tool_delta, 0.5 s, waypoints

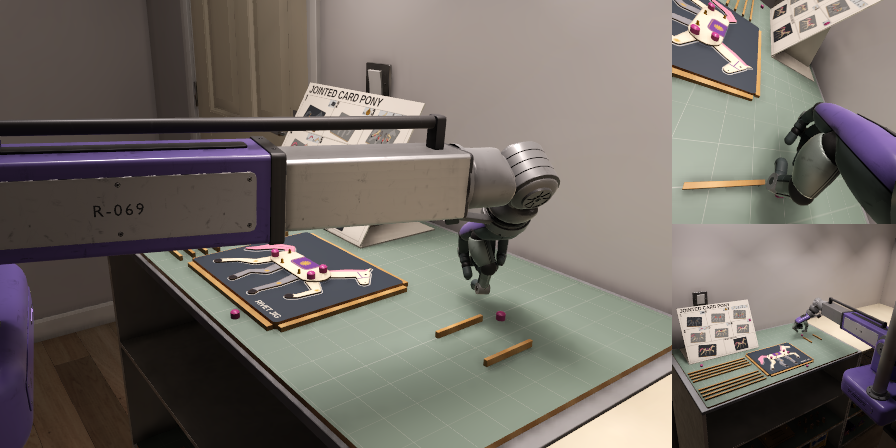R 204 400 865, -1 100 0, -11 0 99, 7, tips 17 29 104, 18 66 105, 6 36 87, -8 32 78, -18 32 70. Base. Camera 452, 0 33 94, 100 0 0

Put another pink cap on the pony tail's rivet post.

R460473515500500503500t500500500i500500501m500500500r500500499l500500500 B500500500
